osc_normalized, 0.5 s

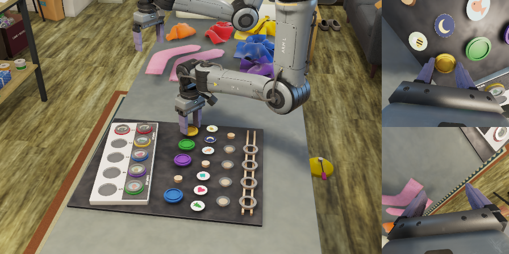R 490 -188 238, 0 0 -100, 57 82 0, 94. L 306 46 41, 0 0 -100, 60 80 0, 51. Base. Camera 120 1257 859, 13 -82 -56, -99 -15 -1

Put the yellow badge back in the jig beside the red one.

[0.000, 0.000, 0.000, 0.000, 0.000, 0.000, -1.00, 0.000, -0.001, -0.029, 0.000, 0.000, 0.000, 0.15, 0.000, 0.000, 0.000]
